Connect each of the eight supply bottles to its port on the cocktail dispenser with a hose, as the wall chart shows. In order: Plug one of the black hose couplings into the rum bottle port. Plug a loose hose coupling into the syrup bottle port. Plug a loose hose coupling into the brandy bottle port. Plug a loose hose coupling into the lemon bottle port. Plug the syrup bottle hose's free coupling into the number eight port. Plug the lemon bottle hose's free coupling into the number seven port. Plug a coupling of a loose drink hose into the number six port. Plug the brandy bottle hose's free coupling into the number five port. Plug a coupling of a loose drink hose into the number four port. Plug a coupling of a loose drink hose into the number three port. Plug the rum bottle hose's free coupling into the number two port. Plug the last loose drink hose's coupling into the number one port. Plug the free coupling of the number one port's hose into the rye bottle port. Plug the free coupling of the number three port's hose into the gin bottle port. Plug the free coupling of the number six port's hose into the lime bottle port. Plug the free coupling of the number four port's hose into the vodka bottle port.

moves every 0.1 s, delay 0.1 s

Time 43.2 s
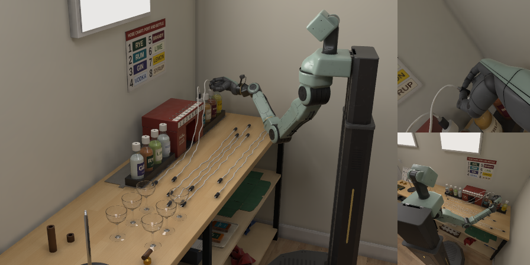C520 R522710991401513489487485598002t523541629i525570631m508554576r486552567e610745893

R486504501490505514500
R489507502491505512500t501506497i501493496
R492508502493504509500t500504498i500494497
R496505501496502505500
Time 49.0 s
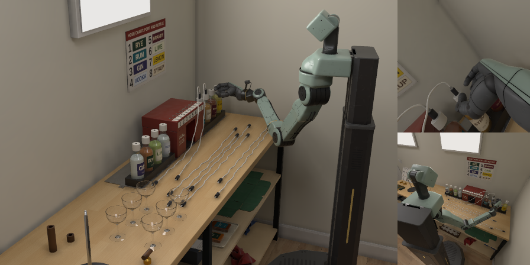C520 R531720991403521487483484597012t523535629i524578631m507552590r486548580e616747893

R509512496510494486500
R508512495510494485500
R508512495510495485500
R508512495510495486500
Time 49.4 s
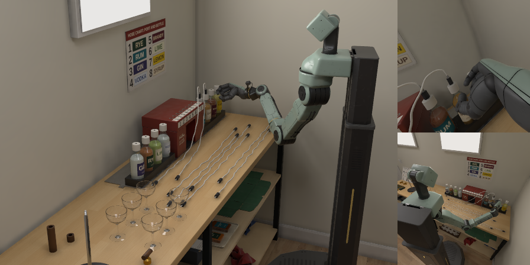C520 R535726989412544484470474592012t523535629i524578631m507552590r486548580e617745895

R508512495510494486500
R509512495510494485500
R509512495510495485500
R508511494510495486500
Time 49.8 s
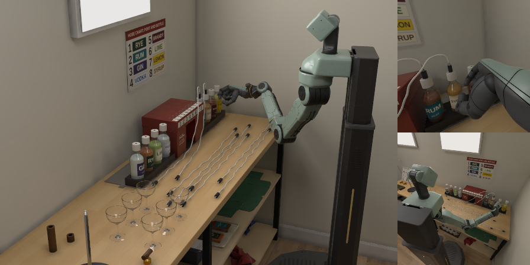C520 R539732987425564486457468585012t523535629i524578631m507552590r486548580e618745896

R508511494510494486500
R509512494510494485500
R509511494509495485500
R509510494509495486500
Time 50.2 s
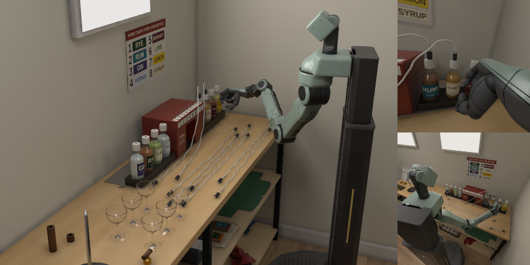C520 R544738984442581492443467575012t523535629i524578631m507552590r486548580e617745896

R509510494510494486500
R509510494510494485500
R510510494510495485500
R510511493510495485500
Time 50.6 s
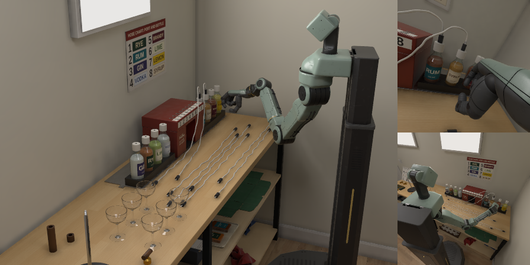C520 R549744982461592501431470566012t523535629i524578631m507552590r486548580e616745895

R510511493510495486500
R509511494510495486500
R508511494509494485500
R508512494509494485500
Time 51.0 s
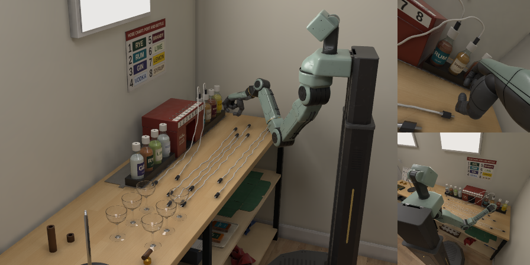C520 R554749980481597514420477556012t523535629i524578631m507552590r486548580e615748892

R508513494510495485500
R507514494510495486500
R505515495510495486500
R503516496510495486500
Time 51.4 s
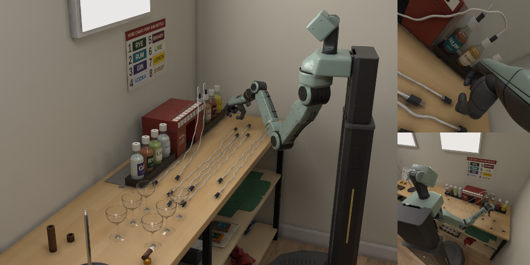C520 R559754978501596527412488546012t523535629i524578631m507552590r486548580e613751887

R502515497508496488500
R500513498506497490500
R500507499504498494500
hold
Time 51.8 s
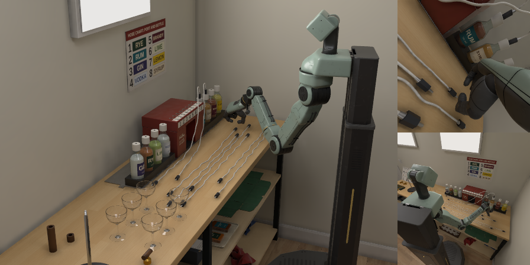C520 R560761977517590540408500539012t523535629i524578631m507552590r486548580e611754881

hold
hold
R499510500
R499521500499500501500
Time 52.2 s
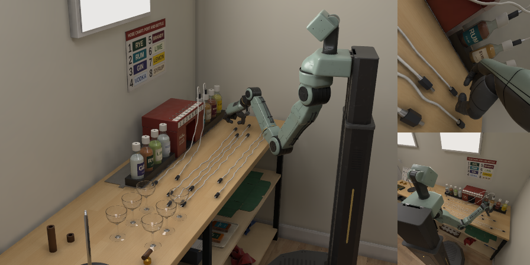C520 R560763977517590541408500539012t523535629i524578631m507552590r486548580e611754880

R500522500
R501518500
R500514500
R500510500
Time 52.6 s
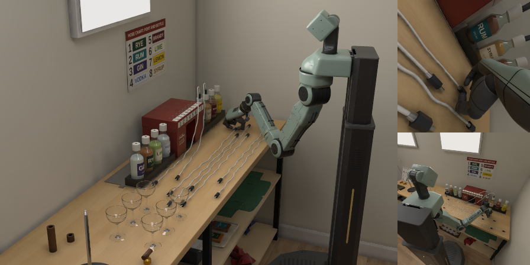C520 R560771977517590540408500539012t523535629i524578631m507552590r486548580e612756878

R500505500
hold
hold
Rt500502499i500499500
Rt500505499i500495500
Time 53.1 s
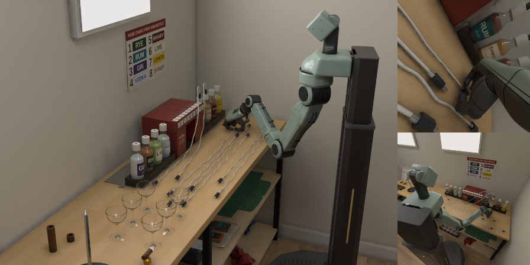C520 R560772977516590540408499539012t522535629i524578630m507552590r486548580e613757877

Rt500505500
hold
Ri501496500
Ri501496501
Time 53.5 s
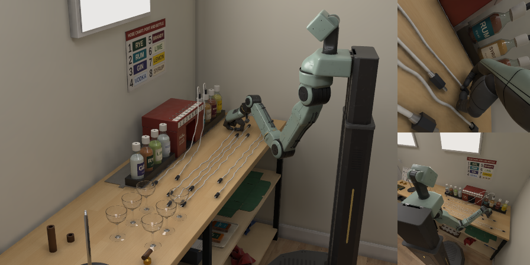C520 R560772977516590540408499539005t522540629i524574630m507552590r486548580e613757877

Rt500501500i501496501
Rt500499499i500499500
Rt500504497i500495497m501500497r500501497
Rt501508495i501492495m501500496r500500496
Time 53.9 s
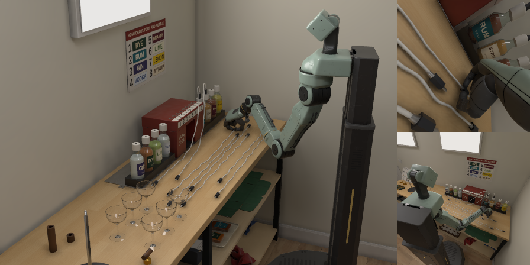C520 R560772977516590540408499539004t522539629i524573630m507552589r486548580e613757877

Rt501509496i501491496
Rt502510496i502490496m500500496r500500497
Rm500500496r500500497
Rm500500496r500500497
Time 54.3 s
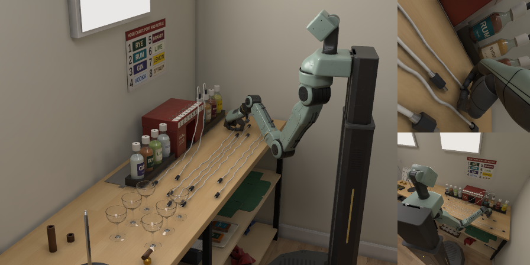C520 R560772977517590540408500539002t523541627i525571629m508552583r486549574e613757877

Rt501510496m500500496r500501497
R500500499m500500496r500501497
R500494500497502504500
R500486502494503509500m500501497r500501497
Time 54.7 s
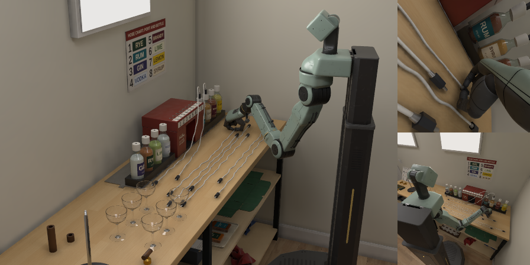C520 R560772977516591539408499539002t523541628i525571630m508553579r486550571e613757877

R499479506492504512500t501506497i501493497m500501497r500501497
R497475508491505514500t500503499i500496499
R495474509490505514500m500501499r500502498
R494474510490506515500
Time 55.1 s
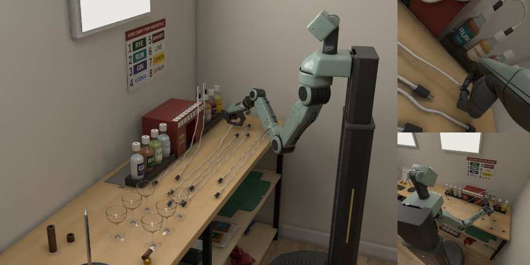C520 R559763979501596527412487546002t522541628i524571630m508554576r486551568e614753883

R493475511490506515500t501505499i501495498
R493475512490505515500
R492476512490505515500
R491476512490505515500
